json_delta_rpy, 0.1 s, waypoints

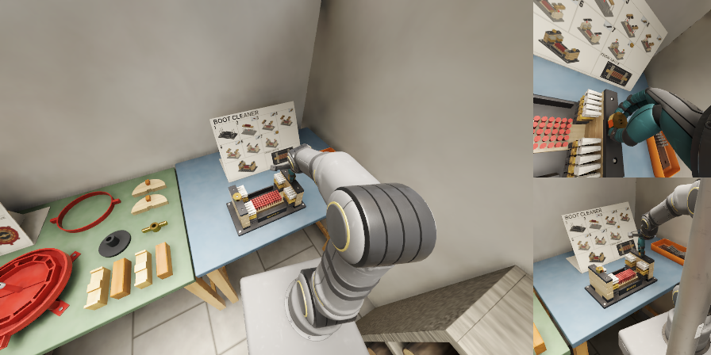R 463 -70 140, -1 2 -100, 91 -41 -2, 23, tips 12 22 104, 20 57 105, 5 58 105. Base. Camera 17 140 659, 66 -16 -74, -23 -97 0

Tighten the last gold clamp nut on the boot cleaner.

{"arm": {"position": {"x": 0.3, "y": -1.5, "z": 0.3}, "rotation": {"roll": -0.8, "pitch": 0.1, "yaw": -39.8}, "grip": 0.12, "thumb": {"thumb_x": 2.3, "thumb_y": 16.7, "thumb_z": -5.0}, "index": {"index_x": -1.4, "index_y": -9.6, "index_z": -2.5}, "middle": {"middle_x": 0.4, "middle_y": -10.4, "middle_z": -3.6}}, "base": {"forward": -0.1, "left": 0.2, "turn_left": 0.0}}
